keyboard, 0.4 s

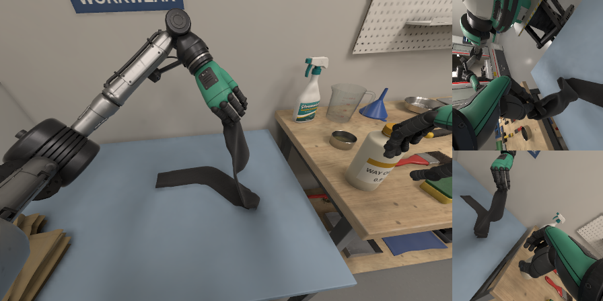R 294 204 209, -9 97 24, -34 -26 90, 30, tips 15 24 124, 21 69 125, 4 69 125, -13 70 122, -28 72 109. L 8 220 394, 47 84 28, -29 -15 95, 0, tips 16 -41 124, 21 -52 126, 3 -47 125, -13 -47 121, -28 -49 109. Base. Head 14 33. Camera 1316, -2 63 77, 100 3 0

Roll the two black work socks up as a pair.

L> a18 f16 w4 k3 q6
